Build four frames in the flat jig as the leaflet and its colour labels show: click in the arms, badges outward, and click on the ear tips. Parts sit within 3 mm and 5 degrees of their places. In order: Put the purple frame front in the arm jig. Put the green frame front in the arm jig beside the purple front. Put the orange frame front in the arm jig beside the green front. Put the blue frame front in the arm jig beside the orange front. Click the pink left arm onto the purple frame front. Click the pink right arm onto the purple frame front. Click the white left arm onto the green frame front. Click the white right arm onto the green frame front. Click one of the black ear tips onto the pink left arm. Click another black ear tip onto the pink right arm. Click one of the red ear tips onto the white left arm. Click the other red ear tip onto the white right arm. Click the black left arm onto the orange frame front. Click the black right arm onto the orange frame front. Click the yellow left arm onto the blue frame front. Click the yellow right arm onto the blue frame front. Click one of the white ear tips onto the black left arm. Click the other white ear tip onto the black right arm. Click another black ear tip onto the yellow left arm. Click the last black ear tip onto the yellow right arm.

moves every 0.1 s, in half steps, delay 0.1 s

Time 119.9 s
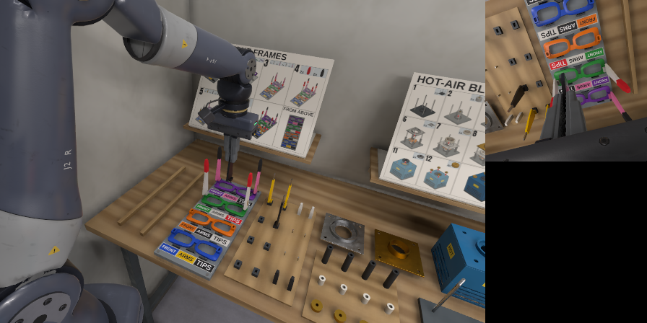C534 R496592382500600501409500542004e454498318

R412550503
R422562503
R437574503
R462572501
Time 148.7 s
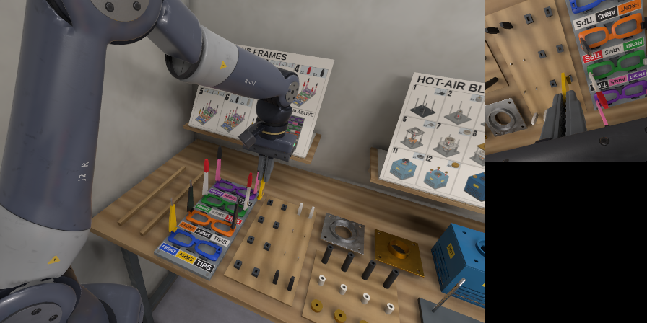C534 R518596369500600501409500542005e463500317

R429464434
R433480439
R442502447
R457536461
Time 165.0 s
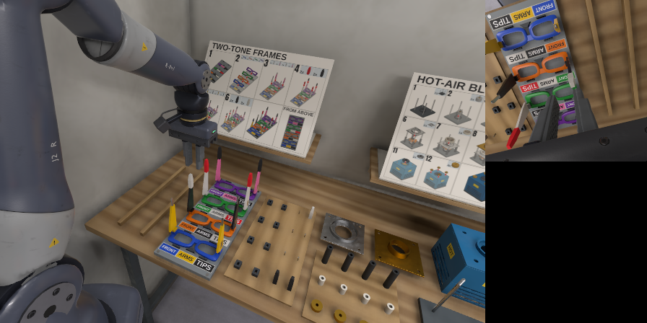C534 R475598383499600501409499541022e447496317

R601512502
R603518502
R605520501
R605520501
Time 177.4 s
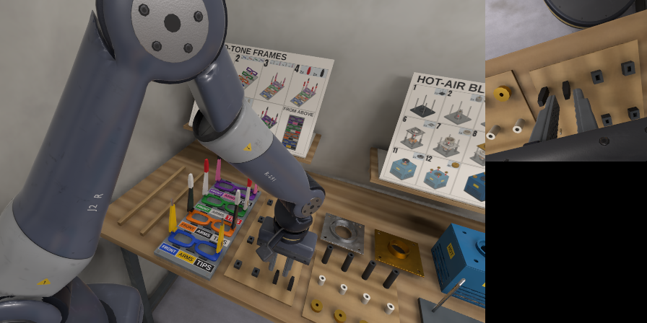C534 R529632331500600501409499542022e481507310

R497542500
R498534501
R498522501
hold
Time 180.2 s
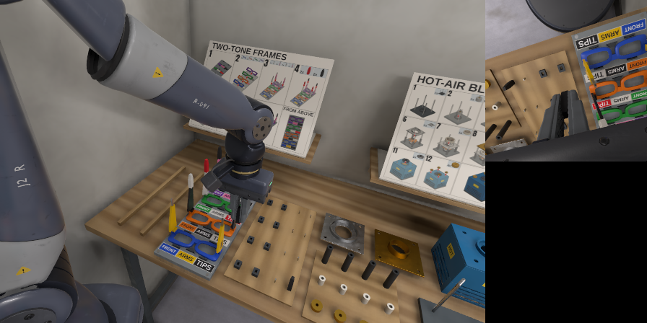C534 R502603345500600500409500542009e450494303

R409474547
R406474547
R411476546
R413482546
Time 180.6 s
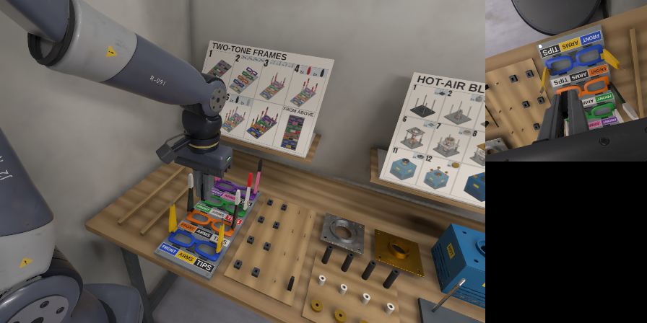C534 R482597355500600500409500542009e441492298

R426502539
R442526530
R464544519
R482550513
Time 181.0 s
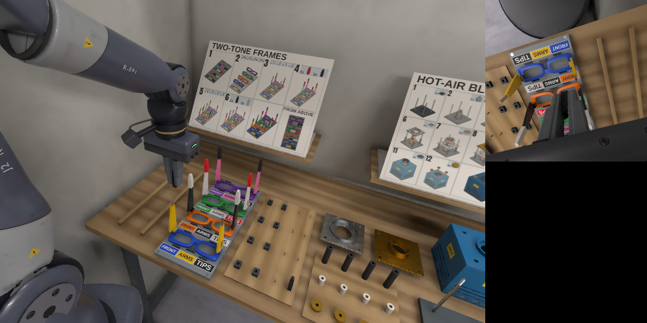C534 R467596362500600500409500542009e439492299

R493542504
R498524501
R500510500
hold
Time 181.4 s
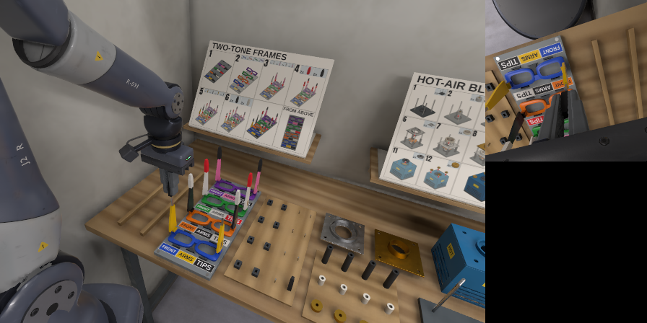C534 R464606364499600500409499542009e441493305

hold
R500506500502498499500
R500512500
R500514500
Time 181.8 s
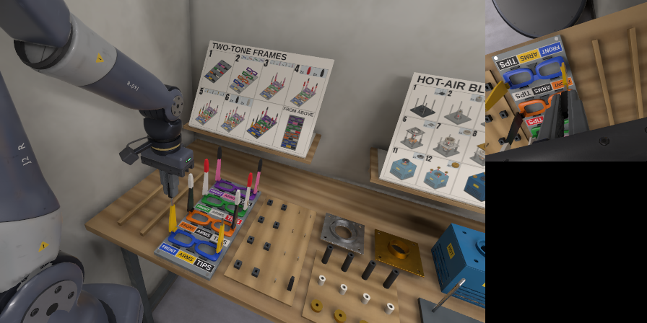C534 R464607365500600501409500542009e441493305

R500516500
R500526500
R500534500
R499536498
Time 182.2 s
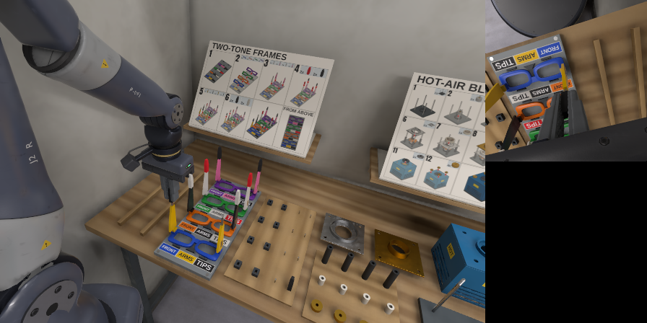C534 R464612365500600501409500541009e442494308

R500530497
R502524499
hold
R499514498
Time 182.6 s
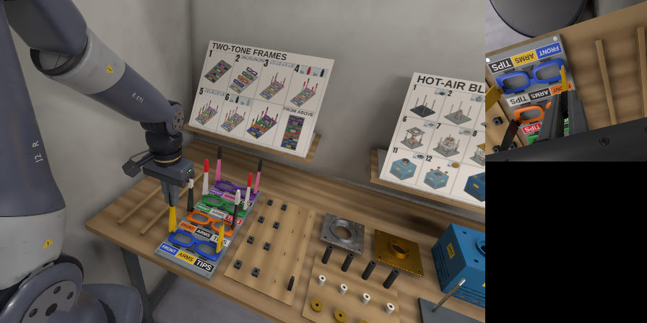C534 R464614365500600501409500541009e443494311

R499508498
R500502500
R500496500
R500494500
hold
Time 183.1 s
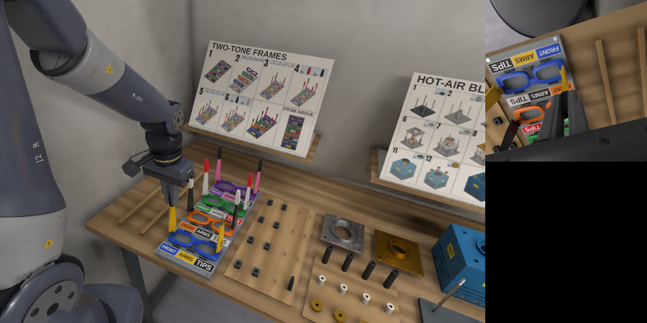C534 R463614365500600501409500541009e443494311

hold
hold
R502502499
R502506499500500500513
hold
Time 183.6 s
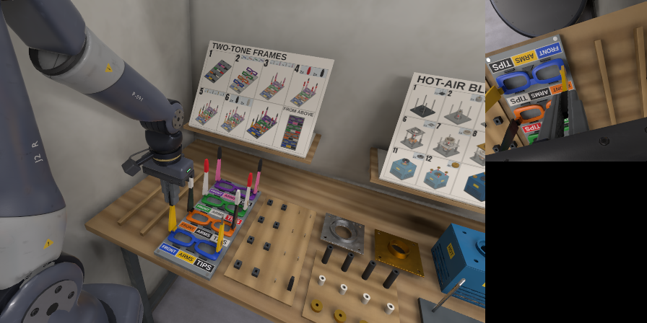C534 R464614365500600501409500541009e443494310

hold
hold
hold
hold
R500488500
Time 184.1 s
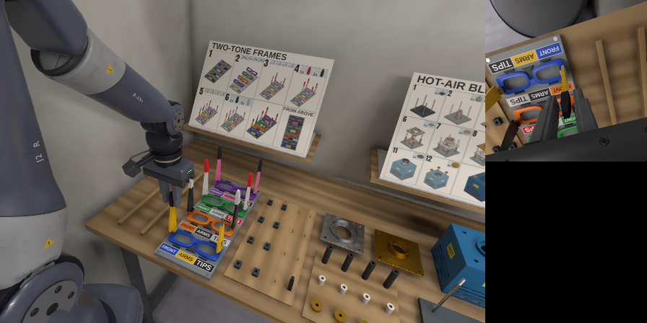C534 R464614365500600501409500541022e443494311

R500472500
R500448497
R505434496
R519446489
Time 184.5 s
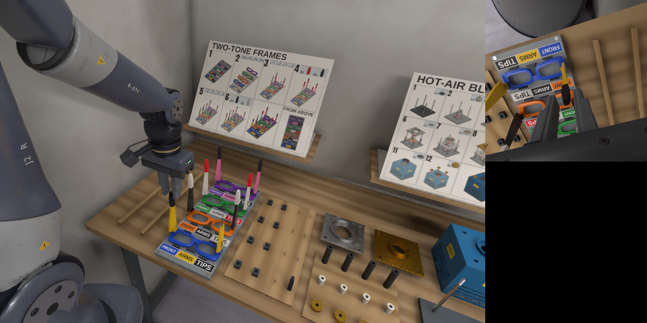C534 R464606364500600501409500541022e441493306

R536466481
R558490470
R579510463
R591520456
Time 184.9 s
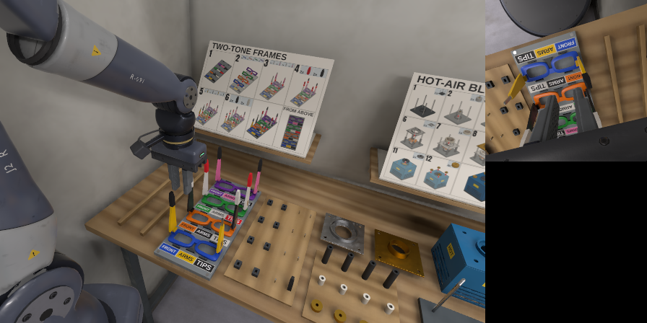C534 R471600360500600501409499541022e440492300

R594522453
R595522452
R595524452
R595524452
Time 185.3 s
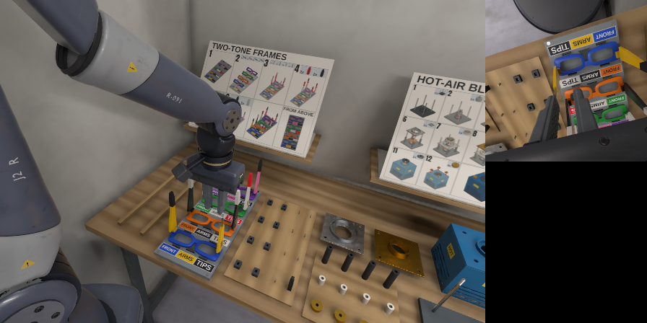C534 R494605349499600502409499541022e447493303

R595522452
R595522452
R595524452
R594524453
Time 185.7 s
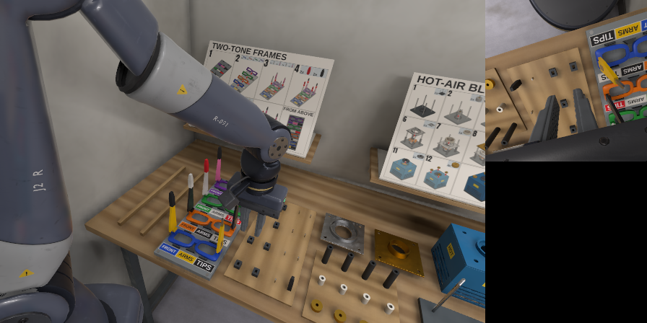C534 R514610339499600502409499541022e459496305

R592526454
R582542458497500500500
R566558466
R543566480
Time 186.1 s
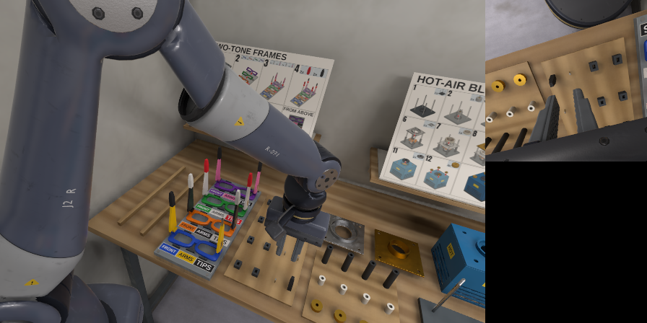C534 R533618329499600501409499541022e474502306

R521560491500500497500
R506544498
R500524500
R498510501
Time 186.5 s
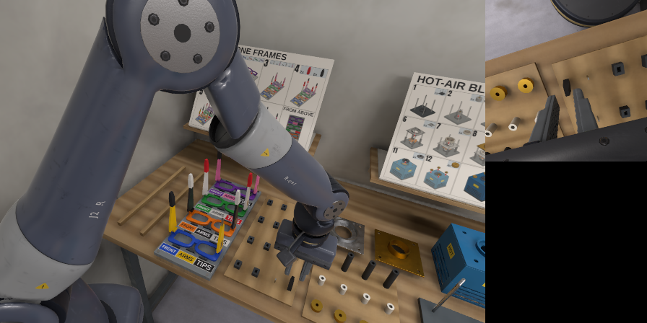C534 R538629327500600501409499542022e484508308

hold
hold
hold
R497512500
R497526500500502500500
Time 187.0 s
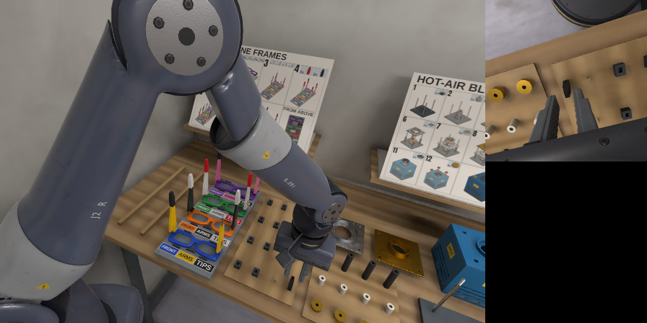C534 R538630327500600501409500542022e485509308

R498540501
R498544501
R498536501
R497522500
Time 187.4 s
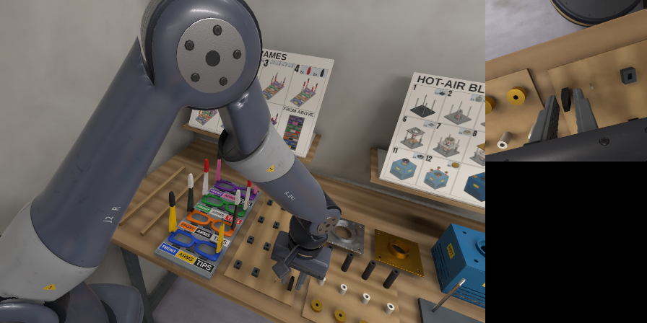C534 R537639328500600501409499542022e489512310

hold
R499502498
R500500500500500500478
hold
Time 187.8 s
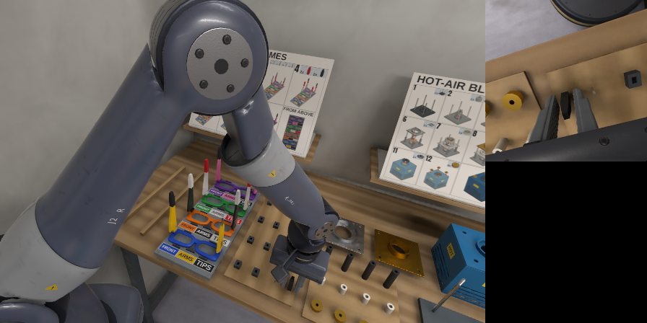C534 R537641327500600501409500542021e491514311

hold
hold
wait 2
R499488498
R497472500
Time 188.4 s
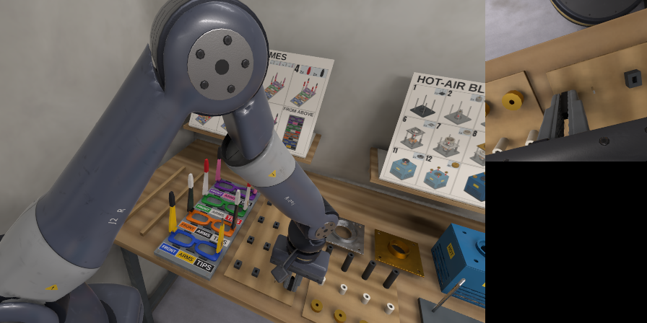C534 R537641328500600501409499542009e491514311

R493450504
R482434510
R461430519
R442434530
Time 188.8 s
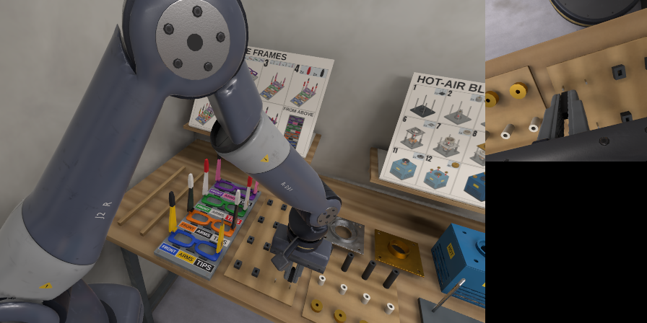C534 R536633328500600501409500542009e484509309

R430438538
R424442540
R424444540
R422444541
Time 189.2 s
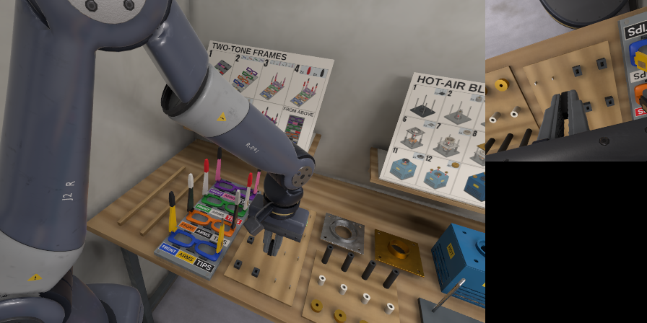C534 R523619335500600501409500542009e468500308

R424446543
R427448540
R437456534501498502500
R448470528
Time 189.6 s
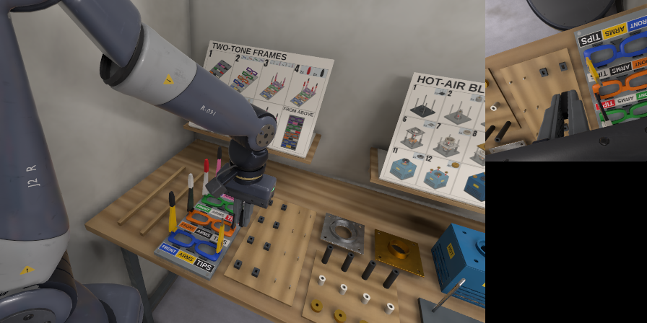C534 R505605345500600500409500542009e453495304

R464496519
R477516514
R491522508
R497518503
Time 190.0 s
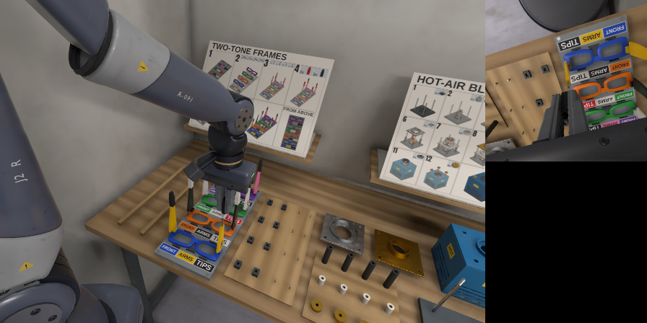C534 R497603349500600501409500541009e449494303

hold
hold
R502500499
hold
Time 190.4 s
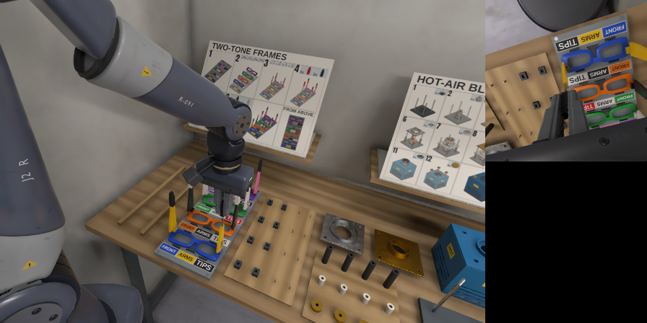C534 R496606350500600501409499541009e450494305

hold
hold
R499506498
R497512500
R498514501
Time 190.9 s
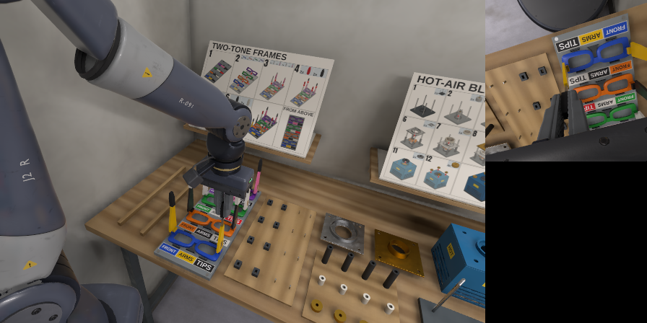C534 R496607350500600501409499542009e450494305

R500516500
R500526500
R500534500
R499534498
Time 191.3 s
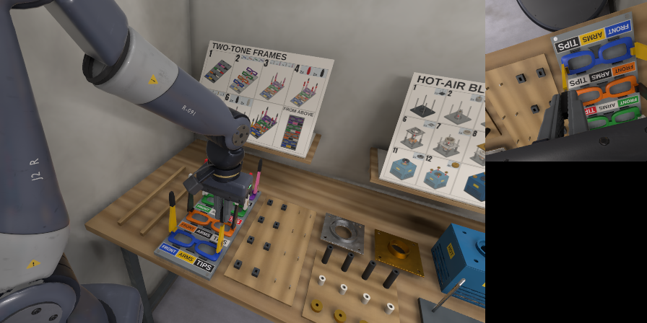C534 R496611350500600501409499542009e452495307

R499532498
hold
hold
R499512498
R499506498
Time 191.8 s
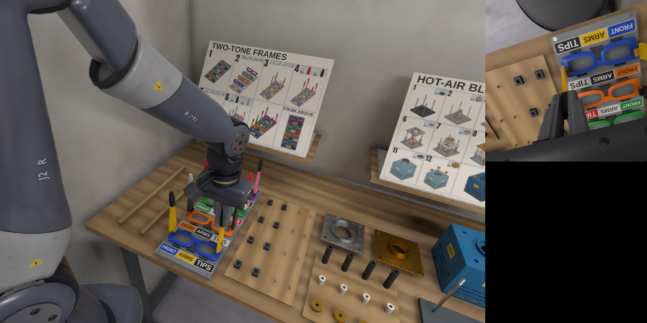C534 R496614350500600501409499542009e454496309

R499500498
R500494500
hold
hold
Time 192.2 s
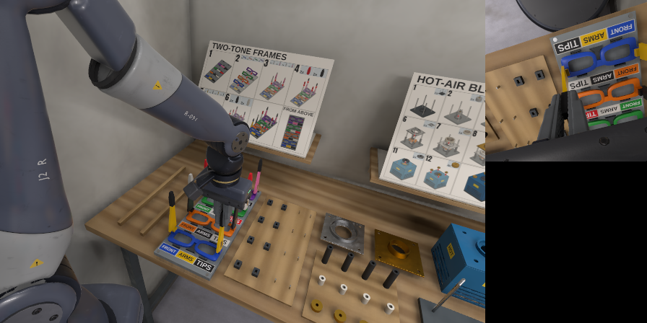C534 R496614350500600501409499542009e454496308

hold
R498502501
R498504501500500500513
R499504498
hold
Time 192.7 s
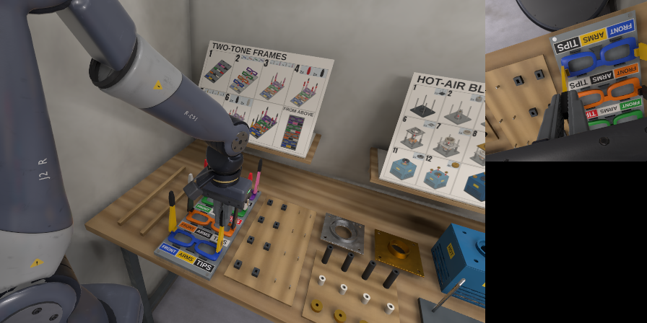C534 R496614350500600501409499542013e454496309

R500500500
hold
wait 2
R500490500
R500478500500500500540
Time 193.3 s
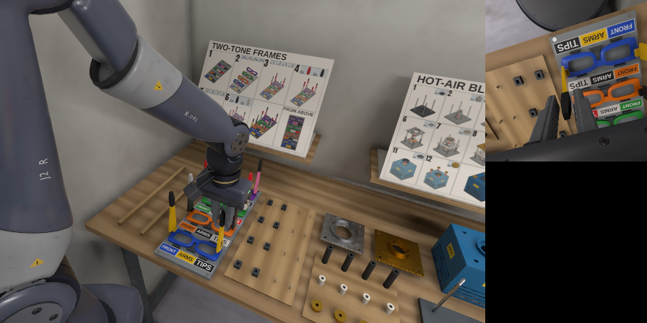C534 R496614350500600501409499542022e454496309

R499458498500500500540
R500440497500500500540
R507426496500500500540
R519422495500500500540
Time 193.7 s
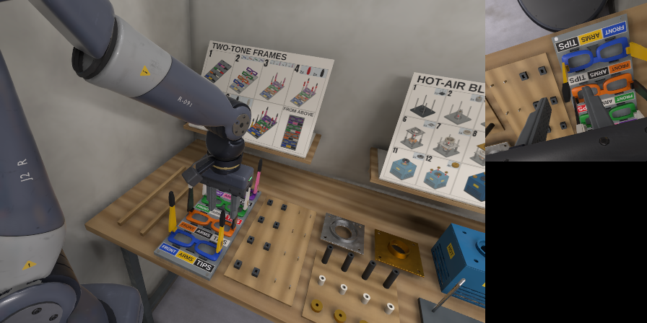C534 R496606350500600501409499541043e449494304

R539434488500500500540
R556452482500500500539
R563470482
R561480483
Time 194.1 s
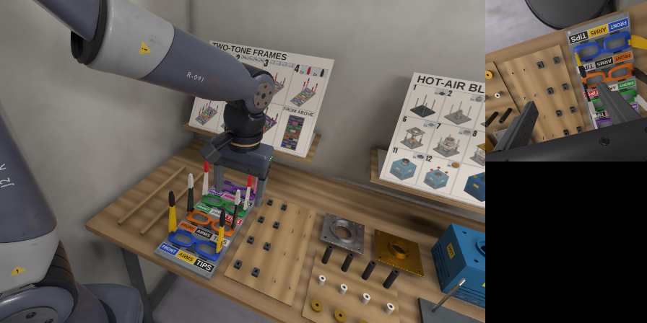C534 R505591347500600502409499541084e447493300

R545488486
R526494491
R512498495
hold
